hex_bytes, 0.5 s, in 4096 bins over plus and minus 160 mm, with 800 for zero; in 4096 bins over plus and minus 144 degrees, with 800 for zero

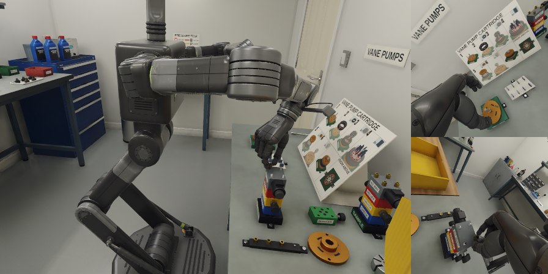R 204 357 620, 0 100 0, -82 0 -57, 8, tips 15 30 125, 15 63 126, 6 43 74, -10 41 66, -21 39 60. L 265 283 1035, 0 100 0, -99 0 11, 72, tips 15 -3 125, 23 -90 126, 6 -91 126, -10 -40 66, -22 -39 59. Base. Camera 530, 2 41 91, 100 -4 0

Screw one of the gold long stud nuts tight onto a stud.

8038168018007FF804FFF7FC86A8008127A68028008008008008008008008008008008008008008008003E6800800800800800800800800800800800800800800800800800800
